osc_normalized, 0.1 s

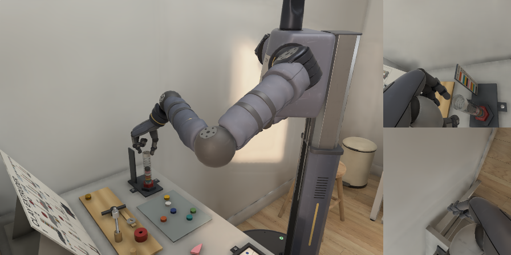R 272 -202 95, 94 32 11, 20 -25 -95, 96, tips 15 -12 123, 21 106 124, 4 106 125, -13 107 122, -28 104 102. L 529 131 173, 1 0 -100, -99 17 -1, 17, tips 15 -24 124, 15 -70 126, 7 -43 73, -10 -40 65, -21 -40 59. Base. Camera 279 1027 638, 9 -92 -38, -100 -10 0

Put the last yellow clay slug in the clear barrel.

[0.000, 0.000, 0.000, 0.000, 0.000, 0.000, -1.00, 0.000, 0.000, 0.000, 0.000, 0.000, 0.000, 0.000, 0.000, 0.000, 0.000, 0.000, 0.000, 0.000, 0.000, 0.000, -0.046, 0.087, -0.096, 0.000, 0.000, 0.000, 0.63, 0.000, 0.000, 0.000, 0.000, 0.000, 0.000, 0.000, 0.000, 0.000, 0.000, 0.000, 0.000, -0.001, 0.006, 0.007, 0.000, 0.000, 0.000]
